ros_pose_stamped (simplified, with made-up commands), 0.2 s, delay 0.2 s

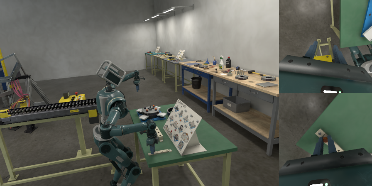R 200 -551 22, 0 0 -100, 64 77 0, 15. L 424 425 200, 0 0 -100, -49 -87 0, 50. Base. Camera -204 -1638 819, 28 91 -29, 94 -32 -8
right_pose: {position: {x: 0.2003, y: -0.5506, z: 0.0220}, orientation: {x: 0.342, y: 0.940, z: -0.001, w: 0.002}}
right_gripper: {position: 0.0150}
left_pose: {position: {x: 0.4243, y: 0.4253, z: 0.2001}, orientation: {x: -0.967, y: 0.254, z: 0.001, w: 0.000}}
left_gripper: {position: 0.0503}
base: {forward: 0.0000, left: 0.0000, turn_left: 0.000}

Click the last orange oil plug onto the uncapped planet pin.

right_pose: {position: {x: 0.2006, y: -0.5485, z: 0.0290}, orientation: {x: 0.342, y: 0.940, z: 0.000, w: 0.002}}
right_gripper: {position: 0.0000}
left_pose: {position: {x: 0.4245, y: 0.4249, z: 0.2005}, orientation: {x: -0.967, y: 0.254, z: 0.001, w: 0.000}}
base: {forward: 0.0000, left: -0.0001, turn_left: 0.000}
